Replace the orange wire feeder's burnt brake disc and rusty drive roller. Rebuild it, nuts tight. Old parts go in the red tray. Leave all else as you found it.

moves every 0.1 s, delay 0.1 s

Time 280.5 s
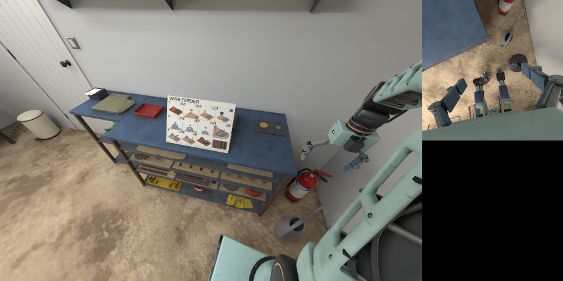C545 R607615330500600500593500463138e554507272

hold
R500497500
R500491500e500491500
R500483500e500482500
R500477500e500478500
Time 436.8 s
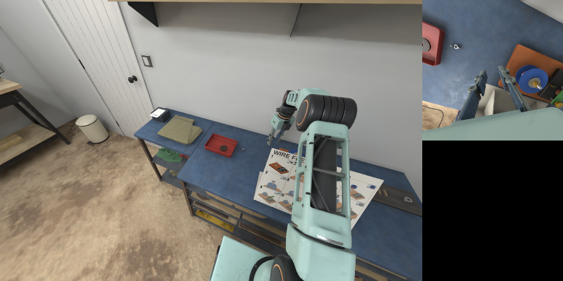C545 R588653398500600500596500526034e564551320

R455517521501477500500
R456516520500477500500
R456517519500478500500
R461521517501481500500
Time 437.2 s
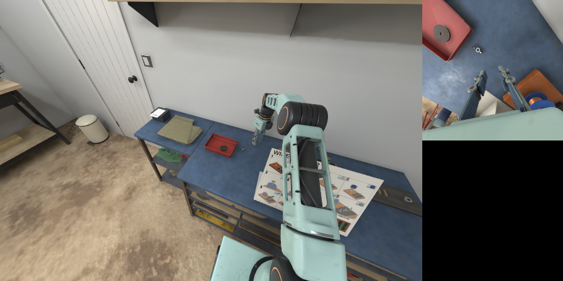C545 R566661408501600500578500562034e554562327

R469528514501484501500
R481529509500490501500
R491526504500495500500
R497518502
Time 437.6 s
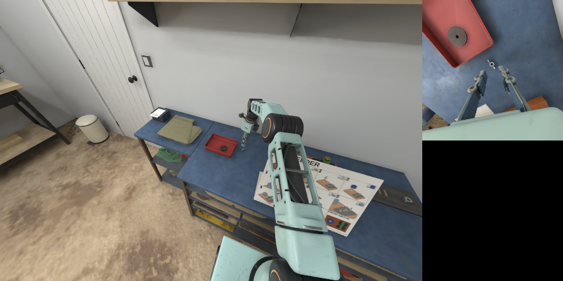C545 R554673413500600499564501577034e550574331

R500512501
R501506500
hold
hold
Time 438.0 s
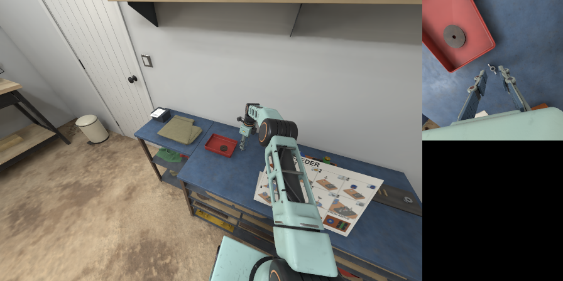C545 R554677413500600500563500577034e550576331

hold
hold
R500505500500501500500
R501512500500502500500
R501518500500502500500
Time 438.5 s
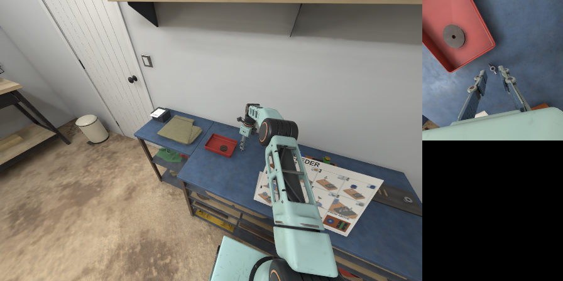C545 R554679413500600500564500576034e550577332

R500519500
R500515500
R500509500
R500504500
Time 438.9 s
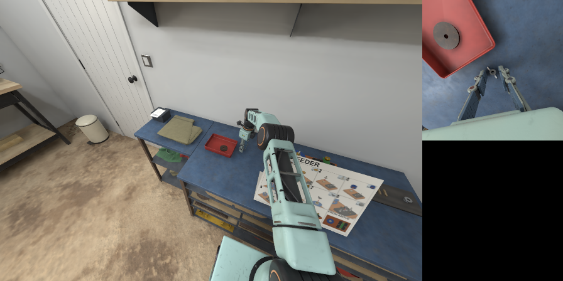C545 R554685413500600500565500576034e550581332

hold
hold
hold
R500500500500500500466
